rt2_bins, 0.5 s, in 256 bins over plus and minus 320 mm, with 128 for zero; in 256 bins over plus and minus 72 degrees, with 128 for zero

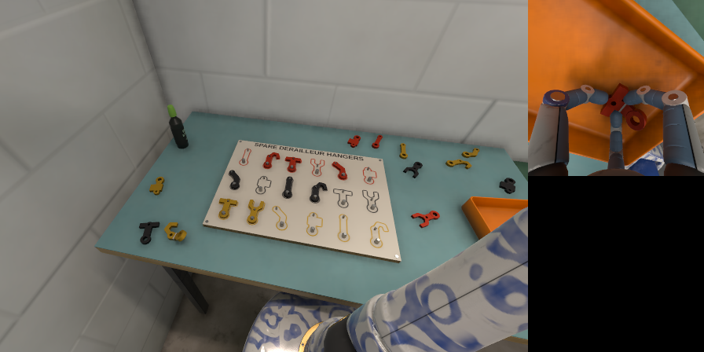R 196 -443 987, 0 0 -100, -100 10 0, 23, tips 0 -21 133, 17 10 133, -16 10 133. Base. Camera 19 150 1509, 67 0 -74, -1 -100 0

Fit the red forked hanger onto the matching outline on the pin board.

0 130 129 138 128 128 135 189 128 126 128 130 129 128 126 129 128 128 128 128
